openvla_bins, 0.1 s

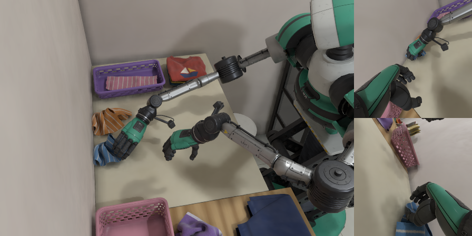R -198 132 1277, -56 74 37, -13 37 -92, 32, tips 15 24 124, 21 70 125, 4 70 125, -12 71 122, -28 73 109. L 18 119 1124, -1 72 70, 94 23 -23, 50, tips 15 -15 124, 21 -79 125, 4 -79 125, -13 -80 122, -28 -82 110. Base. Camera 1772, 0 -72 -69

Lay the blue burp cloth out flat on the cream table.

128 128 128 128 128 128 84 128 128 128 128 128 128 128 128 128 128 128 128 128 128 128 128 128 128 128 128 128 131 128 128 128 128 128 128 128 128 128 128 128 128 128 128 128 128 128 128
